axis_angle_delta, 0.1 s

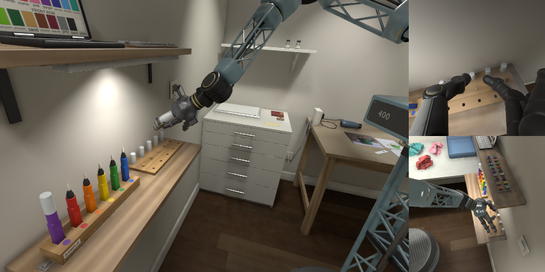R 791 -332 128, 71 -26 -65, -51 -84 -22, 26, tips 0 -25 176, 30 124 157, 0 24 178, -30 122 159. Base. Camera 643 451 443, -3 -91 -41, -100 0 7

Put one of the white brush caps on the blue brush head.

position: -0.7 -5.3 -3.2; rotation: -0.75 -0.04 0.65 9.9; gripper: 2.6; thumb: 0.0 0.0 0.0; index: 0.0 0.0 0.0; middle: 0.0 0.0 0.0; ring: 0.0 0.4 -0.4
base: 0.0 0.0 0.0
